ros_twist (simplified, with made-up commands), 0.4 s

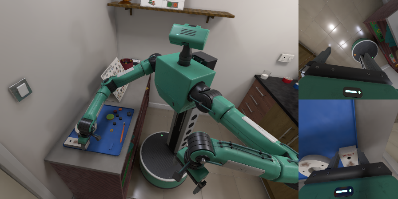R 701 -106 31, 17 -14 -98, 65 76 0, 55. L 390 449 313, 0 0 -100, 0 -100 0, 110. Base. Camera 675 564 900, -44 -64 -63, -85 52 7

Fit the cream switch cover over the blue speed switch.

right_twist: {linear: {x: -0.005, y: -0.005, z: 0.090}, angular: {x: 0.01, y: -0.01, z: -0.01}}
right_gripper: {position: 0.045}
left_twist: {linear: {x: 0.000, y: 0.000, z: 0.000}, angular: {x: 0.00, y: 0.00, z: 0.00}}
left_gripper: {position: 0.110}
cmd_vel: {linear: {x: 0.000, y: 0.000}, angular: {z: 0.000}}
